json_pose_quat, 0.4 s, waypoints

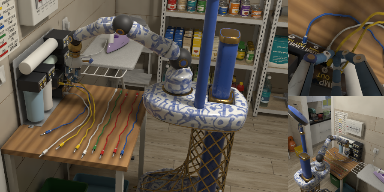R 634 -26 134, 8 0 -100, 4 100 0, 2, tips 0 -13 147, 8 5 145, -3 4 142. Base. Camera -39 1747 1075, 14 -87 -48, -98 -18 4
{"arm": {"position": [0.634, -0.026, 0.134], "rotation": [0.038, 0.019, 0.999, -0.001], "gripper": 0.002, "thumb": [0.000, -0.013, 0.147], "index": [0.008, 0.005, 0.145], "middle": [-0.003, 0.004, 0.142]}, "base": [0.000, 0.000, 0.000]}

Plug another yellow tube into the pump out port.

{"arm": {"position": [0.649, -0.025, 0.135], "rotation": [0.041, 0.019, 0.999, -0.003], "gripper": 0.000, "thumb": [0.000, -0.001, 0.141], "index": [-0.004, -0.002, 0.137], "middle": [0.003, -0.002, 0.138]}}
